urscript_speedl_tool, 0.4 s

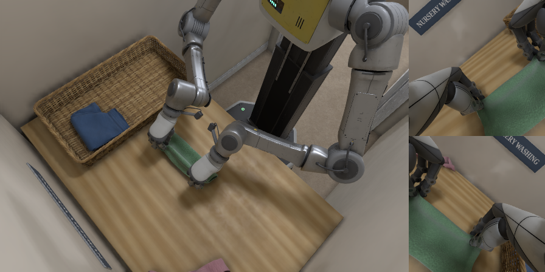R -92 1031 491, -1 100 -2, -65 -2 -76, 1, tips 17 39 136, 24 57 136, 6 56 136, -11 51 131. L 33 1030 363, -2 100 -2, 78 2 63, 0, tips 17 -40 135, 26 -56 136, 7 -57 136, -11 -51 132. Base. Camera 1089, 5 89 46, 100 -6 0

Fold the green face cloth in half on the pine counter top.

speedl(in_tool([0.003, -0.038, -0.113, -0.10, 0.00, 0.00]), a=5) # right
rq_move(255) # right
set_thumb([0.000, 0.000, 0.000]) # right
set_index([0.000, 0.000, 0.000]) # right
set_middle([0.000, 0.000, 0.000]) # right
set_ring([0.000, 0.000, 0.000]) # right
speedl(in_tool([0.003, 0.038, -0.113, 0.10, 0.01, 0.00]), a=5) # left
rq_move(254) # left
set_thumb([0.000, -0.002, -0.001]) # left
set_index([0.000, 0.000, 0.000]) # left
set_middle([0.000, 0.000, 0.000]) # left
set_ring([0.000, 0.000, 0.000]) # left
set_base([0.000, 0.000, 0.000])
